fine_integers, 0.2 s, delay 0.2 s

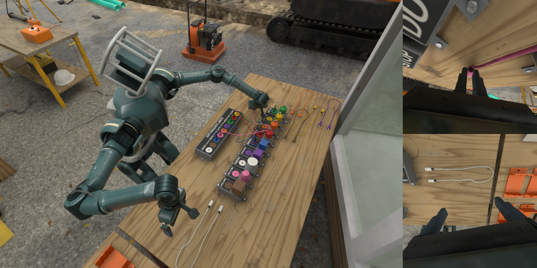R 399 -442 235, 0 0 -100, 0 -100 0, 110. L 554 450 31, -20 57 -80, -94 -34 -1, 13. Base. Camera 607 -685 988, -24 63 -74, 95 31 -4
39919,-44222,23479,-31413,1,-1,11000,55352,44997,3053,-21923,15314,7291,1327,0,0,0

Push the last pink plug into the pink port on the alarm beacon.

39893,-44227,23487,-31412,2,-6,11000,55209,43053,12520,-24980,13630,3850,0,2,-3,-1
